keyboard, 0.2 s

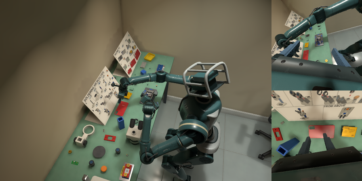R -163 1301 1084, -25 97 0, 12 3 99, 43. L 72 1079 909, 10 52 85, 76 51 -41, 110. Base. Camera 1451, -2 74 67, 100 3 0

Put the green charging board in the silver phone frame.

B 5 21 0.0
